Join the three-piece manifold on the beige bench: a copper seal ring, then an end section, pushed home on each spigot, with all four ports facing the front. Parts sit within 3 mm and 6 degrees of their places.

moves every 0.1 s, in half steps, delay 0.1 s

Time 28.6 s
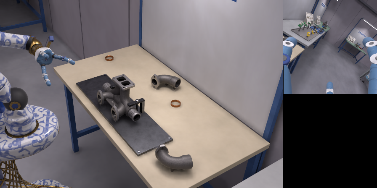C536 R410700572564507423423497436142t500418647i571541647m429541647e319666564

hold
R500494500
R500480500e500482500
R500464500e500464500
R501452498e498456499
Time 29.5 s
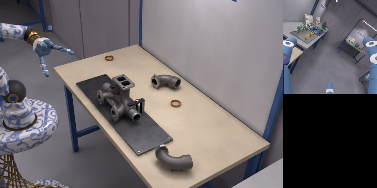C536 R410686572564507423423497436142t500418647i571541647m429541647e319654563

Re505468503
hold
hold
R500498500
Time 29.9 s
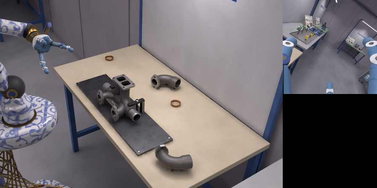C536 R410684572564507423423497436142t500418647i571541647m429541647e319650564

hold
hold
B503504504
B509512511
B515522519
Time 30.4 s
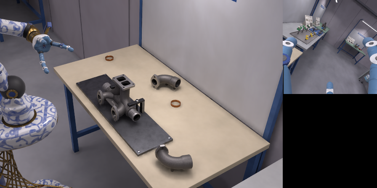C536 R410684572564507423423497436142t500418647i571541647m429541647e320650564

B521531528
B526539535
B531546541
B534551545
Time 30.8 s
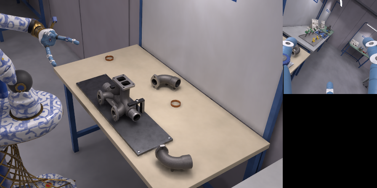C536 R417684595571507430430497429142t500418647i571541647m429541647e328650581

B536554548
B537556550
B537555550
B535553547
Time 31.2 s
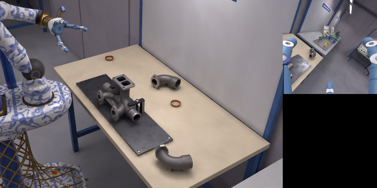C536 R422684631580507441441497420142t500418647i571541647m429541647e337650605

B533549544
B530544539
B525536532
B519528525
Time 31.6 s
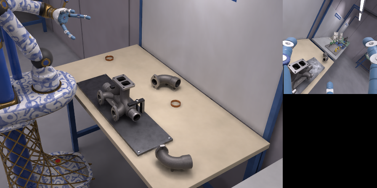C536 R423684663587507451451497413142t500418647i571541647m429541647e341650624

B513519517
B506509508
hold
hold
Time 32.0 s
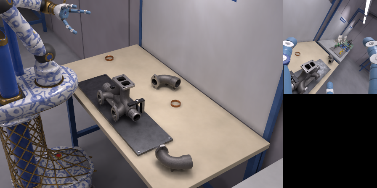C536 R422684673589507454455497411142t500418647i571541647m429541647e342650630

hold
hold
hold
R504514516506506501500t500502500i499499500m501499500
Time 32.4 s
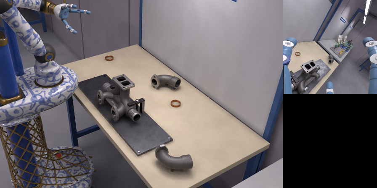C536 R422684673589507455455497411142t500418647i571541647m429541647e342650630

R509532537514512504500t500507500i494497500m506497500
R515550557521516508500t500512500i490494500m510494500
R518558566525520510500t500511500i490495500m510495500
R519562571529522510500t500509500i491495500m509495500
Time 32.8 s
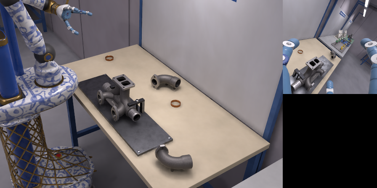C536 R424690680585513449448504415134t500425647i565538647m435538647e351644642

R521566575529524510500t500506500i491495500m509495500
R521566575531524511500t500505500i491494500m509494500e678516596
R521566575529524510500t500505500i491494500m509494500e623530587
R516566576529524510500t500506500i491495500m509495500e573534581
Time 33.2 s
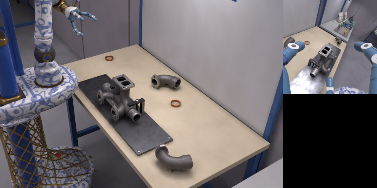C536 R428706697572533439432518429107t500436647i552530647m448530647e392644668

R516566576529522510500t500507500i491495500m509495500e548534574
R519566578529522510500t500508500i492496500m508496500e534534566
R519564575530522508500t500508500i496498500m504498500e532536560
R518564577530522508500t500508500i497498500m503498500
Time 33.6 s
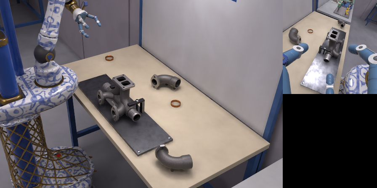C536 R432721713558550436419526447087t500444647i543525647m457525647e402652683

R519564575532522509500t500497500
R520564576532522509500t500503499i489493498m511493498
R519562575532522509500i499500500m501500500
R519564575532522509500t500504500i501501500m499501500
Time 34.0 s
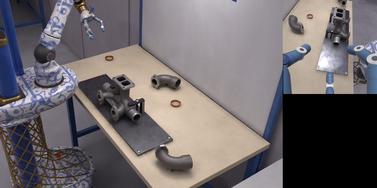C536 R436735729544567440410530468076t500448647i537521646m463521646e410662694

R520564576532522509500t500503500i501501500m499501500
R520564576532522509500t500503500i503501500m497501500
R519564575532522509500
R519564575532522509500i502501500m498501500
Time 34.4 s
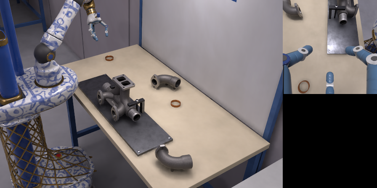C536 R439749745529581449405528491076t500452646i539523647m461523647e417673702

R519564575533524507500
R519564575533524507500
R521564575533522507500
R520566574532522509500
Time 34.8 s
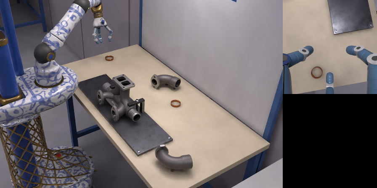C536 R443763761516592464403522514078t500453646i541523647m459523647e421684708

R520566574532524509500
R520566574533524507500
R519566571533522507500
R517564563531520506500
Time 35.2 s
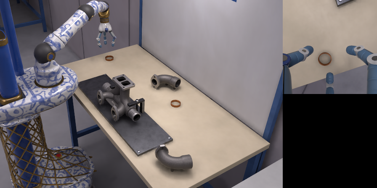C536 R447778777505598483407511534078t500453646i541523647m459523647e425697712

R513558554527518506500
R510548536521514503500
R504536516
R501518505507502500500
